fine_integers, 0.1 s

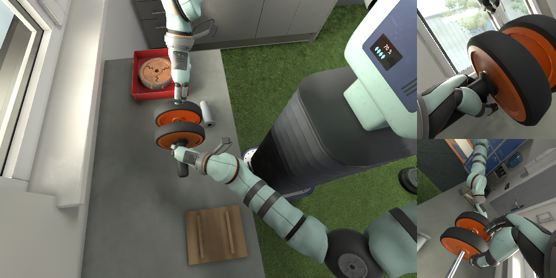R 510 -146 1083, 14 -8 -99, 26 96 -4, 54, tips 13 6 105, 18 72 106, 4 73 106. L 564 -32 929, 30 -46 -84, -84 28 -46, 0, tips 16 -29 105, 17 -35 76, 4 -25 65. Base. Camera 509 190 1521, -8 -38 -92, -97 23 -1
51016,-14563,108275,3882,29637,-949,5380,1305,592,10454,1799,7205,10559,361,7259,10557,56411,-3174,92939,16567,-25097,9000,0,1600,-2937,10487,1665,-3462,7648,381,-2541,6494,0,0,0

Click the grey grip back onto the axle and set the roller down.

49301,-16180,107943,6136,29466,-794,5377,1310,567,10451,1796,7226,10558,366,7279,10559,56342,-3209,93134,16550,-25001,9056,36,1617,-3217,10473,1651,-3384,7492,455,-2750,5555,-7,9,0
